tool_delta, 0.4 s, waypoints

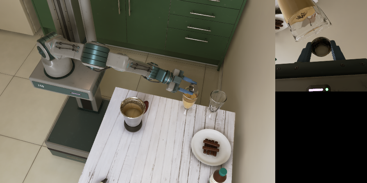R 275 1056 784, 92 30 -24, 36 -42 83, 45. Camera 1259, 0 81 59, 100 0 0

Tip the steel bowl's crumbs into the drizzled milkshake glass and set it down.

R478494475503499518490
